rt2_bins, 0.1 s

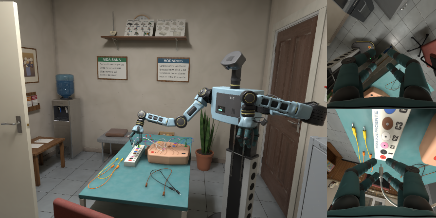R 556 -469 140, 46 26 -85, -76 62 -22, 18, tips 18 -17 131, 19 17 131, -19 10 131, -19 -12 131. L 372 321 348, -1 10 -99, 100 0 -1, 23, tips 19 20 131, 19 -20 131, -19 -20 131, -19 20 131. Base. Camera 1267 847 693, -58 -79 -19, -81 59 2

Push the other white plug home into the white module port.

0 124 122 123 133 136 108 215 128 128 128 128 128 128 128 128 128 128 128 128 128 128 128 128 128 128 201 128 128 128 128 128 128 128 128 128 128 128 128 128 128 128
